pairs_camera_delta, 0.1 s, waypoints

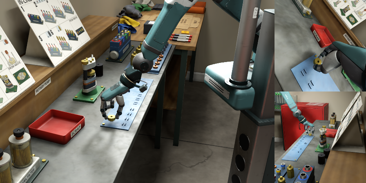R -97 93 1300, -4 90 42, -99 3 -14, 13, tips 16 27 124, 16 67 125, 7 45 63. Base. Camera 1472, 3 -91 -42

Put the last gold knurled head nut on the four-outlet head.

position x=+19 y=-45 z=+19 rotation rx=+0.1 ry=-0.4 rz=-0.2 grip=-13 thumb thumb_x=+1 thumb_y=+11 thumb_z=-2 index index_x=+1 index_y=-11 index_z=-3 middle middle_x=+0 middle_y=+0 middle_z=+0 | base forward=+0 left=+0 turn_left=+0.0
